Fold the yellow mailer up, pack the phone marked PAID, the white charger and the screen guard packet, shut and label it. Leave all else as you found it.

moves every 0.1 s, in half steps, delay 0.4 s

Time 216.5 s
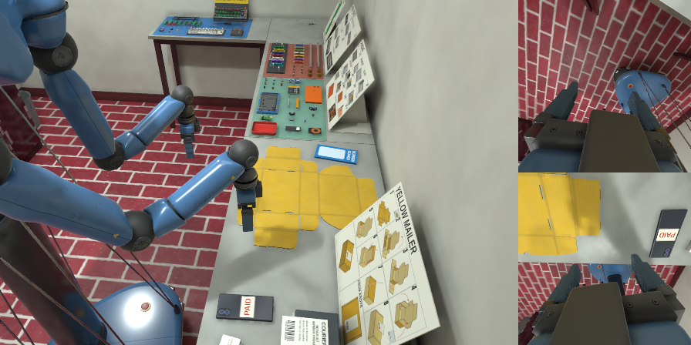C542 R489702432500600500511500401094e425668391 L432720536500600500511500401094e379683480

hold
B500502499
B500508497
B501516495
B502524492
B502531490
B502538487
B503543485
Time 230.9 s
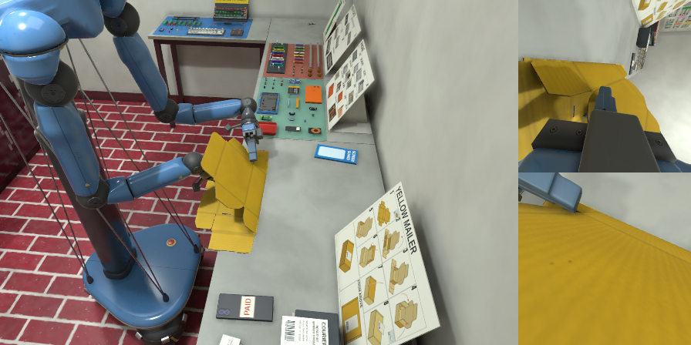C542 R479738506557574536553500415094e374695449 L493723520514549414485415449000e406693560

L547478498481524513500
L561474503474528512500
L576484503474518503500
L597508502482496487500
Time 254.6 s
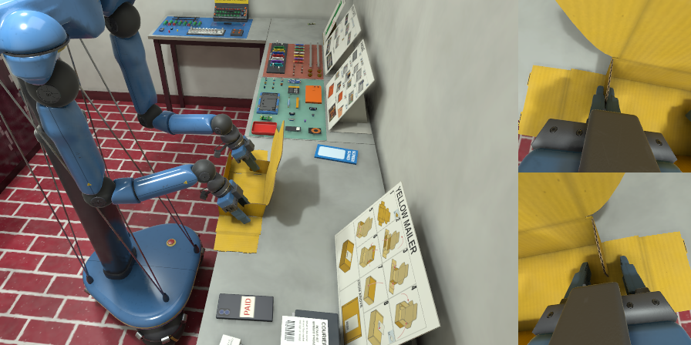C542 R489738465558581494491499400056e378695451 L496735522559581495492500400006e388695558

hold
hold
R500502500500500500468
hold
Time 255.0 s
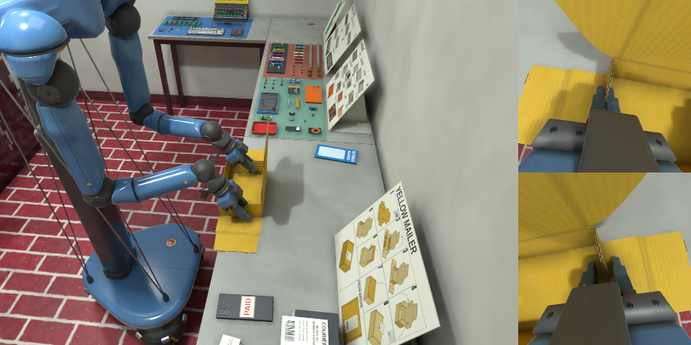C542 R490738465558581494491500400032e378695451 L495736522567574494491500400006e384695560

hold
R501502498499500497500
hold
hold
L498504499501500503516
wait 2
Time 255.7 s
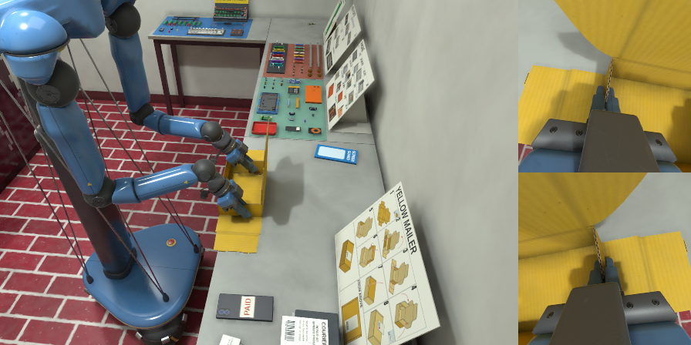C542 R490738465558581494491500400007e378695451 L495736522567574494491500400006e384695560

hold
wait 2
L488484503500500500500
L463454507
L451434514496500503478
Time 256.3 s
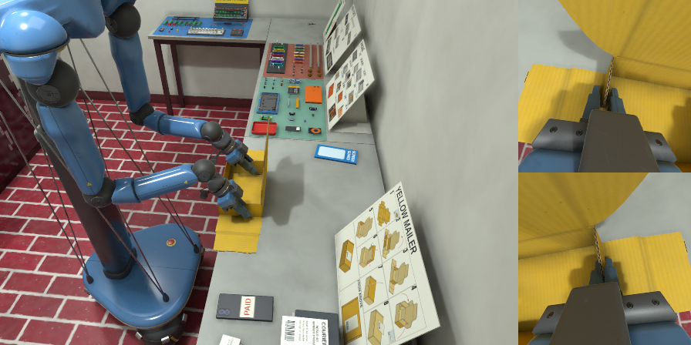C542 R490738465558581494491500400006e378695451 L495736522566575495491501400022e384695560

L456428523492498507500
L459436529489496513500
L454450531490498515500
L441468536492500521500
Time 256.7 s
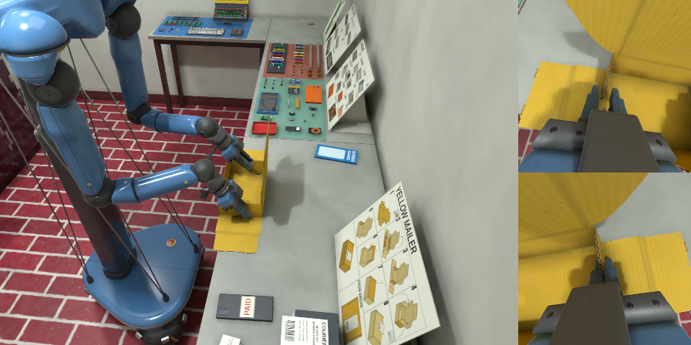C542 R490738465558581494491500400006e378695451 L489728523566575494491499400022e379694563

L426488538494502526500
L424510532496504531500
L432530525496504536500
L455552516497506543500
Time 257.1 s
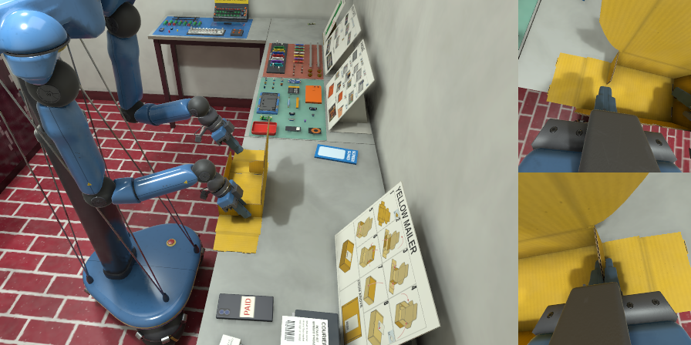C542 R490738465558581494491500400006e378695451 L477716530557581489493491401000e373693564

L478574505496508549500
L509564504496508540500
L541532511
L562506505
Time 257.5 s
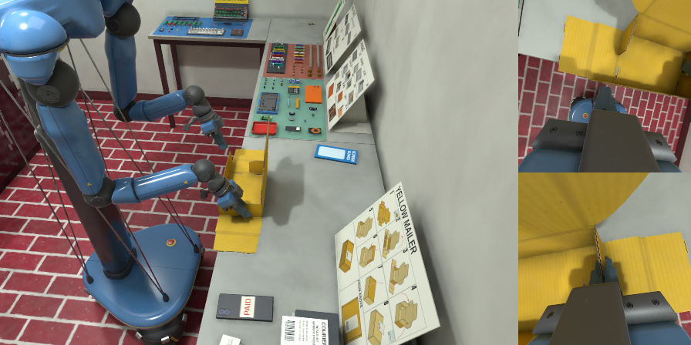C542 R489738465558581494491500400006e378695451 L463722536533593484492486401000e370693562

L567498490
L561500470
L552504447
L537504438500500500500
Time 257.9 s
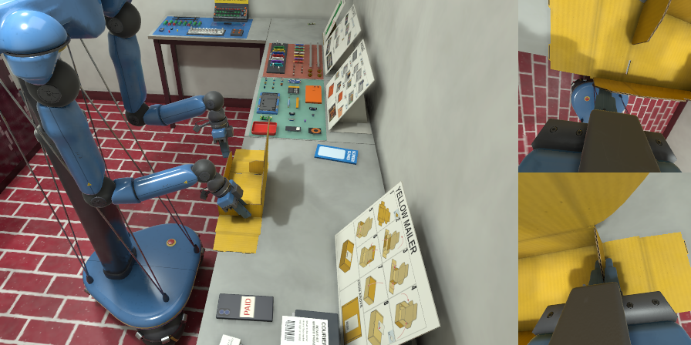C542 R489738465558581494490500401006e378695451 L470731537516597481491482402000e385695559

L519504438
L501504443
L484502446
L476500453
